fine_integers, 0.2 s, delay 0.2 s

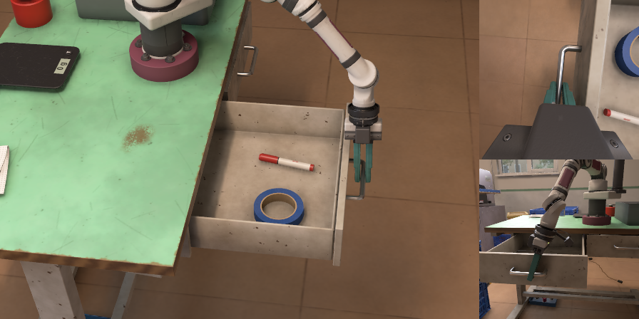R 542 180 665, 28 -18 -94, -70 -71 -7, 12. Camera 1443 -768 1965, -60 40 -69, 59 81 -4
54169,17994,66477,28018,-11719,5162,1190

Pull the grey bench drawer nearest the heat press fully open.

55584,19269,66471,28109,-12024,5539,0
